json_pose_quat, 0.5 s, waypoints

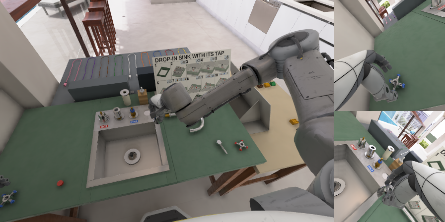R 545 -60 961, -1 0 -100, 94 35 -1, 30, tips 14 26 134, 26 72 136, 7 72 135, -11 46 60. L 353 545 900, 0 0 -100, -98 -17 0, 65, tips 12 -10 134, 26 -91 135, 7 -92 135, -11 -43 71. Base. Head -12 50. Camera 129 -15 1495, 63 -13 -77, -21 -98 0
{"right": {"position": [0.545, -0.060, 0.961], "rotation": [0.003, -0.569, -0.823, 0.001], "gripper": 0.030, "thumb": [0.014, 0.026, 0.134], "index": [0.026, 0.072, 0.136], "middle": [0.007, 0.072, 0.135], "ring": [-0.011, 0.046, 0.060]}, "left": {"position": [0.353, 0.545, 0.900], "rotation": [0.003, -0.766, 0.643, 0.000], "gripper": 0.065, "thumb": [0.012, -0.010, 0.134], "index": [0.026, -0.091, 0.135], "middle": [0.007, -0.092, 0.135], "ring": [-0.011, -0.043, 0.071]}, "base": [0.000, 0.000, 0.000], "head": [-0.210, 0.872]}

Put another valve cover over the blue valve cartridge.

{"right": {"position": [0.657, 0.054, 0.991], "rotation": [0.000, -0.786, -0.619, 0.005], "gripper": 0.016, "thumb": [0.016, 0.043, 0.130], "index": [0.025, 0.063, 0.134], "middle": [0.007, 0.063, 0.132], "ring": [-0.011, 0.046, 0.061]}, "left": {"position": [0.353, 0.546, 0.900], "middle": [0.007, -0.091, 0.135], "ring": [-0.011, -0.043, 0.070]}, "head": [-0.212, 0.870]}
